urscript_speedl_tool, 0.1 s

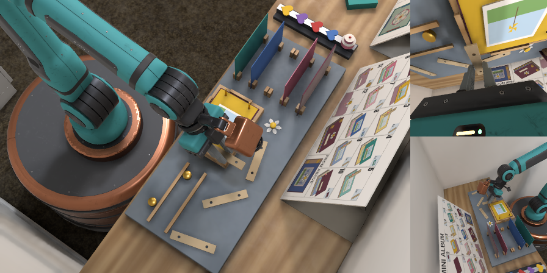R -13 1045 377, 44 86 -27, 54 -2 84, 19. Base. Camera 1140, -5 93 37, 100 5 0

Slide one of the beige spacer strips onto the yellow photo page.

speedl(in_tool([0.038, 0.206, -0.081, 0.00, 0.03, 0.08]), a=5)
rq_move(255)
set_base([0.000, 0.000, 0.00])
